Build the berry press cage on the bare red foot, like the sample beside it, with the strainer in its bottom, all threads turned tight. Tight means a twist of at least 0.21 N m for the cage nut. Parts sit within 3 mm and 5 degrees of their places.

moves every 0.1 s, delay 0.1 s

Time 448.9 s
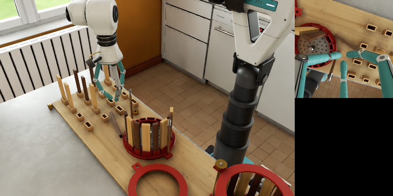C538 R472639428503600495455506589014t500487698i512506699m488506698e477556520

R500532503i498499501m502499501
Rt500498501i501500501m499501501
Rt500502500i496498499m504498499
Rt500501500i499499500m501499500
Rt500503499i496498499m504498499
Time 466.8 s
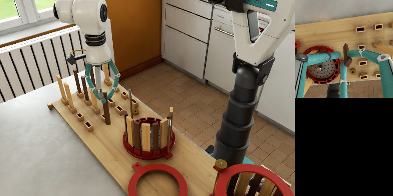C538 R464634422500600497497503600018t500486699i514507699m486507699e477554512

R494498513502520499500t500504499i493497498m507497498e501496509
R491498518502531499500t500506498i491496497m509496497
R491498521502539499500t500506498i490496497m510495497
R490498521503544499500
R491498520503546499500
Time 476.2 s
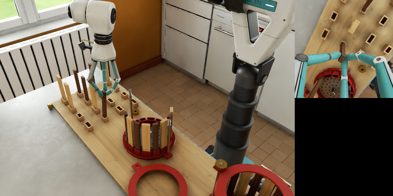C538 R461643442492599494576510564003t500487698i503504697m496504697e479555533

R509457498t500529488e504484504
R515454494500501500500e504481498
R527464480501504499500m529481483
R537477468501508498500
R548490459502512497500
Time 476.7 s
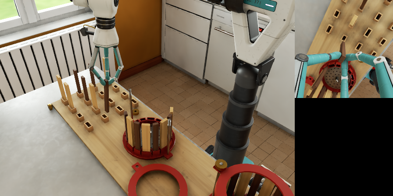C538 R467629439492600494578510562003t500487698i503504697m496504697e480549532

R554495457502514496500
R561498463502516495500e501488456
R566499472502517495500e503488462
R570499481502517496500e504489467
R571500487503515497500
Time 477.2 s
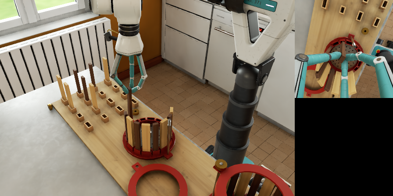C538 R490627424497600498590503544003t500487698i503504697m496504697e480543514

R571504490502512497500
R568509492502509497500
R558514494501506498500
R544515496
R526512498
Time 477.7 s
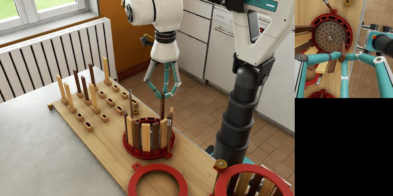C538 R516630420500600501595500531003t500487698i503504697m496504697e482540500

hold
R505502501
hold
hold
hold
R502500499
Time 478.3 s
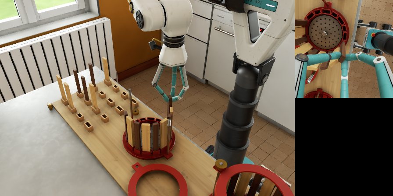C538 R521633420501600501595499530003t500487698i503504697m496504697e482541497

R503502497500501501500
R503503496
R503503497
R503503498
R502503500
R502503500
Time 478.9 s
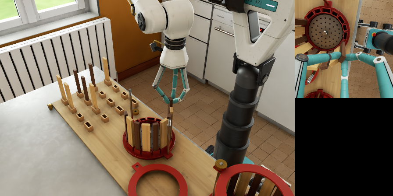C538 R521635419500600501596500530003t500487698i503504697m496504697e482541495

R501504500
R501506500
R501507500
R502507500
R502506500
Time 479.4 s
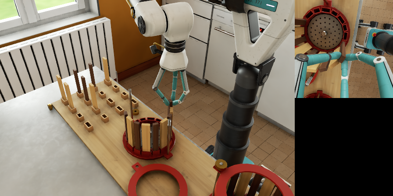C538 R521637419500600501596500530003t500487698i503504697m496504697e482542495

R502506500
R502506500
R502505500
hold
hold
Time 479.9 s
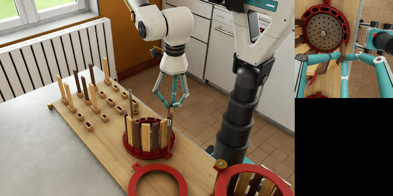C538 R521640419500600501596500529003t500487698i503504697m496504697e482544494

hold
Rt500526489i474482484m527483485
R501498500t500512496i488492494m512492494
Rt500499500i500500501m500500501
Ri501500500m499500500
Rt500499500i501500500m499501500
Rt500499499i501501499m499501499
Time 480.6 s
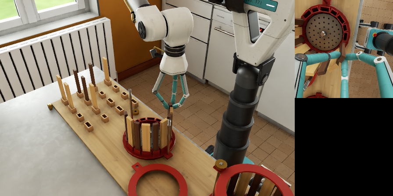C538 R521640419500600501596500530008t500485699i505506698m494505698e482544494

R502497499t500497500i503501500m497501500e501496501
R502493499t500494500i509504501m492503501
R502482500t500495501i509503502m492503502
R500471501t500498501i508503502m493503502
R491464505t500501501i504501501
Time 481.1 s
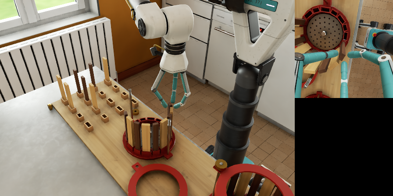C538 R521637419500600501596500530023t500479699i514509699m486509699e482542494

R479464510500498500500
R463475517500496500500i501500500m499500500
R448487524500494500500m499500500
R439496528501493500500
R436500530501492500500e494513548
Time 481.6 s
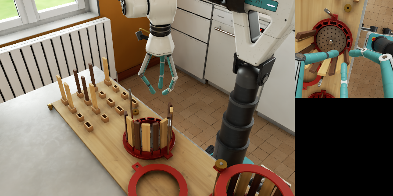C538 R508626425500600501594500534026t500480700i517510700m483510699e481540506

R435501530500491500500
R435501530500490501500
R435502531500489501500
R435502530500489501500
R435502530500489501500
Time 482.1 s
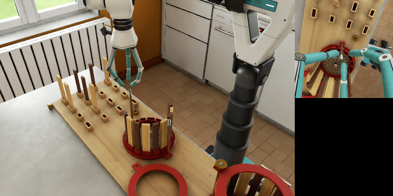C538 R481627437500600501589499546026t500480700i517510700m483510699e480546524

R436502530500490500500e501511525
R438509529500490500500
R441516527500491501500
R453523522500492501500
R466523516500494501500
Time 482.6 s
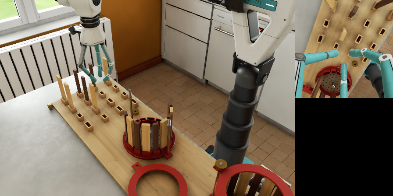C538 R455631449501600500581499558026t500480700i517510700m483510699e480551534

R482517510500496501500
hold
hold
R501499500
hold
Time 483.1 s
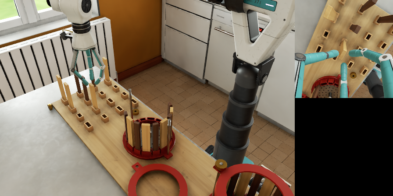C538 R448637453500600500579500562026t500480700i517510700m483510699e479555535

hold
hold
hold
R502498499
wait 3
R501505500500498500500
R501510500500497500500
R501515500500497500500
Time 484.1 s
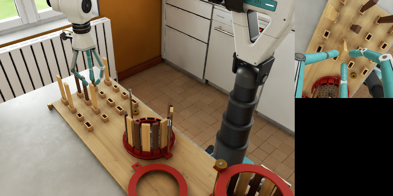C538 R448638452500600500578500563026t500480700i517510700m483510699e479555535

R501514500t500503500i497498500m502499500
R502511500t500505500i495497500m504497500
R502506500t500505500
Rt500505500i495497500m504498500
R502500500t500505500i495497500m504498500
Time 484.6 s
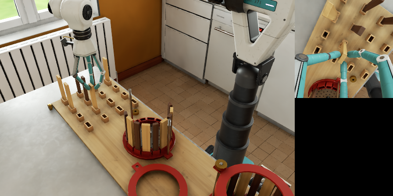C538 R448643452500600500577500564016t500485700i512507700m487507699e479557535

Rt500501500m505498500
Ri500500499m505497500
Rt500512496i487491494m512492495
Rt500524490i475484487m522486488
Rt500531486i467479481m531480481
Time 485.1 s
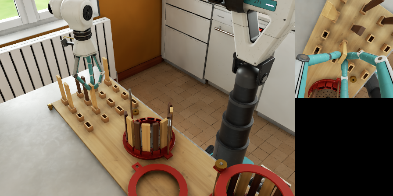C538 R448643452500600500577500564006t500487700i505505698m495506699e479557535

R502496500
R502485500i470479482m529480482
R502472499t500528488i470478482
R507459498e503485501
R515455496i470479482e504482501
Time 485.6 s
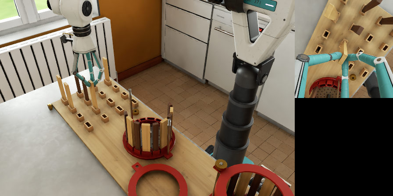C538 R448638452500600500577500564004t500489698i503506698m496506698e479556535

R532463491
R548477488
R561489484
R568496483
R571498481e500491490
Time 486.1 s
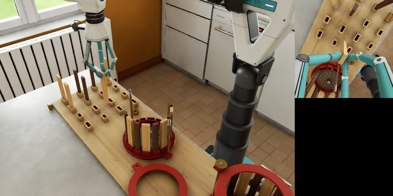C538 R463627448500600500577500564004t500489698i503506697m496506698e480550535

R572499481
R572499481500501500500
R572500482
R572499482
R571501481
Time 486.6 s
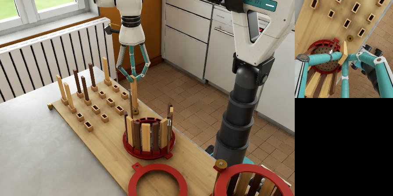C538 R492627440499600500577501564004t500489698i503506697m496506698e480546528

R565506476e500491461
R557512471e501494454
R542516470e502498455
R528516473
R515511482
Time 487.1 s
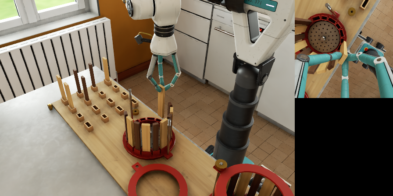C538 R515631430499600501577500563004t500489698i503506697m496506698e480542510

hold
hold
hold
hold
hold
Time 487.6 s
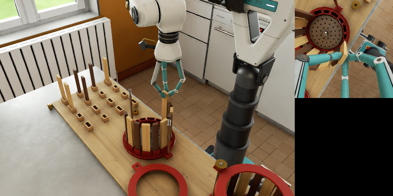C538 R517633426500600500577500563004t500489698i503506697m496506698e480543505

hold
R502501499
R502503498
R502504498
R502503498
R502502499
R502503500
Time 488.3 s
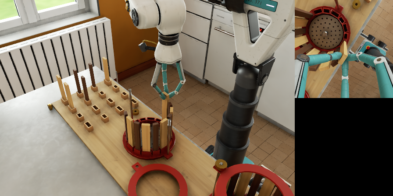C538 R517635426500600500577500563004t500489698i503506697m496506698e480543504

R501504500
R501505500
R501506500
R502506500
R502507500
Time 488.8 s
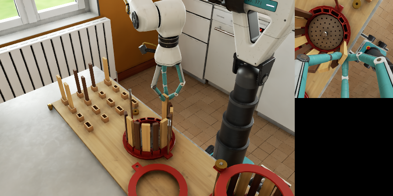C538 R517637426500600500577500563004t500489698i503506697m496506698e480544503

R502507500
R502507500
R502505500
hold
hold
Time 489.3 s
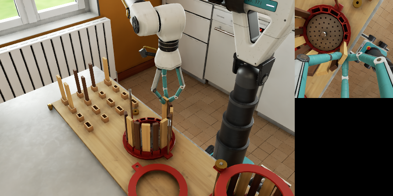C538 R517640426500600500577500563004t500489698i503506697m496506698e480546503

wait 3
R501500500
R501501500
hold
hold
R501500500t500516494i483488491m517489491
Rt500501500i498499500m502499500
Rt500499500i501500500m499500500
Rt500499500i501500500m499500500
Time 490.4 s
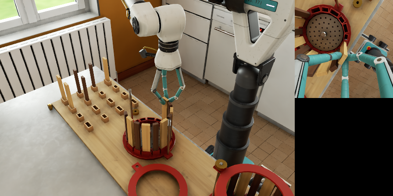C538 R517640426500600500577500563006t500488699i504507698m495507698e480546503

Rt500499499i501500499m499500499
R501499500t500498500i502501500m498501500
R502497500t500493500i510504500m492503500
R502493500t500492501i512503501m491503501
R502482500t500496500i509502501m493502501
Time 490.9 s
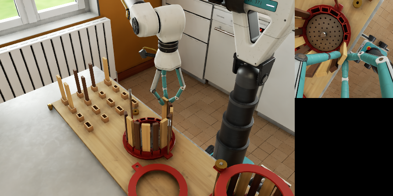C538 R517640426500600500577500563019t500481699i511510698m489509698e480546503

R500471501i504500501m495501501
R492463504
R482463510500500501500t500500501i501500501
R466473517500501501500e500494537
R453485524e498502546
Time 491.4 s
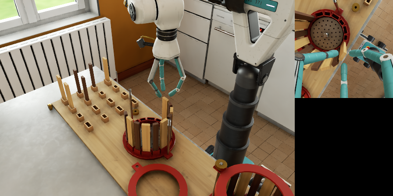C538 R514630427499600500577500563028t500479699i517510699m482511699e480542507

R443495529499501501500e498509551
R440499532499501502500
R438501532499502502500
R439501532499502502500
R439502532499502502500
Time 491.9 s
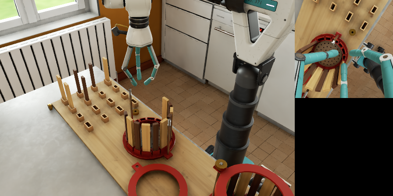C538 R492627438498600498578502562029t500479700i518511700m482511699e480545526

R439501531499502503500
R439501531499502503500e506511534
R438501532499502503500e506510530
R438501532499502503500e506510527
R439502532499502503500e505511523
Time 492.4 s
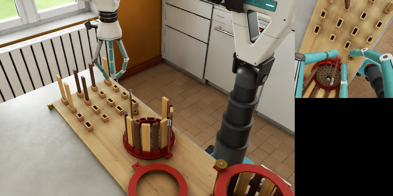C538 R466628451496600497580505560029t500479700i518511700m482511699e482550541

R441510531499502502500e504512519
R445517528499502502500
R456522523
R468522516499501502500
R483516510
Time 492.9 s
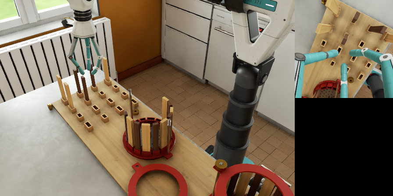C538 R441634464494600495581508557029t500479700i518511700m482511699e483556548

R493508504
hold
hold
hold
hold
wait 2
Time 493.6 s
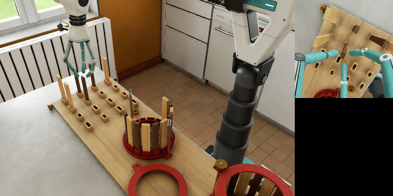C538 R437637466492600495582509557029t500479700i518511700m482511699e483557549

R503498499
hold
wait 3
R501504500500495501500
R501509501500491501500
R503514503500491501500
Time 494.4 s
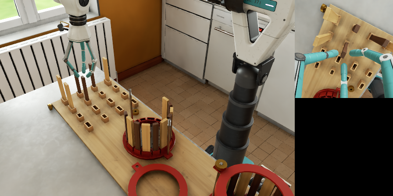C538 R437637466492600495581510558029t500479700i518511700m482511699e483557549

R505514505t500504500i497498500m502499500
R509510507t500506500i495497500m504497500
R511506507t500506500i495497500
R509502505t500506500i495497500m504497500
R506500503t500506500i495497500m504498500
